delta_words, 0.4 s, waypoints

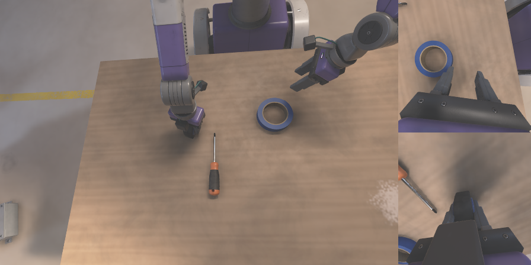R -105 634 225, -2 100 -5, -93 0 37, 36. L 235 570 342, -39 92 11, 37 5 93, 50. Camera 1122, -12 95 30, 99 12 0

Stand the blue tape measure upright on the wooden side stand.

R left 10 up 35 away 5 tipaway 0 close 35 L right 0
